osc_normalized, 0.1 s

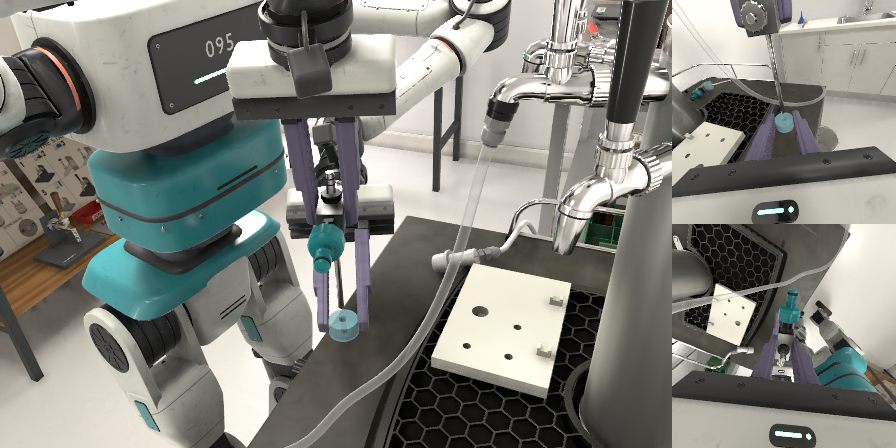R 417 -127 1126, -10 17 -98, -85 -52 0, 26. L 415 -122 980, 53 -73 -42, -81 -59 0, 32. Base. Camera 729 -500 1417, -54 65 -54, 80 60 -7

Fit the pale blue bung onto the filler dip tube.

[0.000, 0.000, 0.000, 0.000, 0.000, 0.000, 1.00, 0.001, 0.002, 0.012, 0.000, -0.001, -0.033, 1.00, 0.000, 0.000, 0.000]
